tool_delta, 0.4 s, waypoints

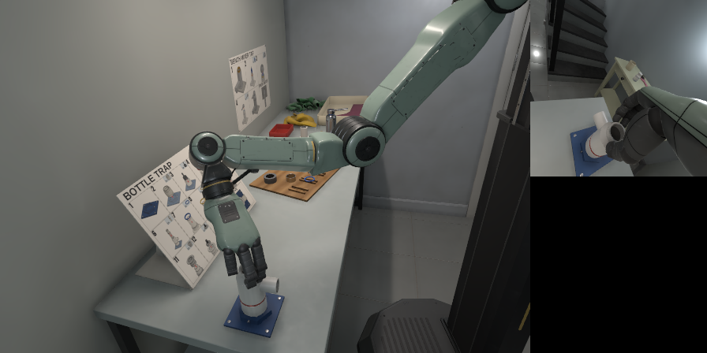R -82 481 503, 0 100 0, 38 0 -93, 40, tips 20 26 149, 31 85 150, 8 85 150, -13 49 79. Base. Camera 617, -5 47 88, 100 10 0

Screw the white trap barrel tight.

R500500500500500514480t501516497i499492499m500492498r500500496 B500500500
